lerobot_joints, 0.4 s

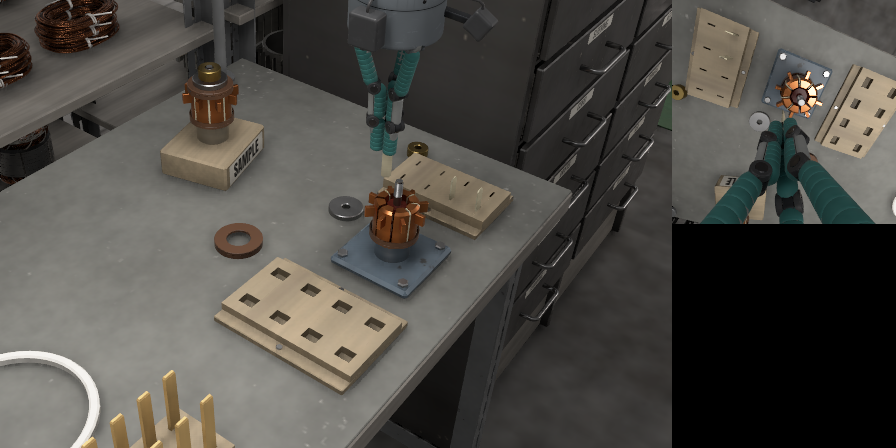R joints -18 11 30 93 -19 67 -69, 592 93 154, 0 -1 -100, -85 53 0, 3. Torso joints 736. Camera 247 849 689, 37 -69 -62, -86 -50 4
{"j1.pos": -18.0, "j2.pos": 11.2, "j3.pos": 29.6, "j4.pos": 93.2, "j5.pos": -18.8, "j6.pos": 67.5, "j7.pos": -69.3, "grip.pos": 2, "t1.pos": 736.0}

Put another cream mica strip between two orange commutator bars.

{"j1.pos": -21.4, "j2.pos": 12.8, "j3.pos": 30.0, "j4.pos": 94.5, "j5.pos": -17.6, "j6.pos": 65.1, "j7.pos": -55.7, "grip.pos": 0, "t1.pos": 736.0}
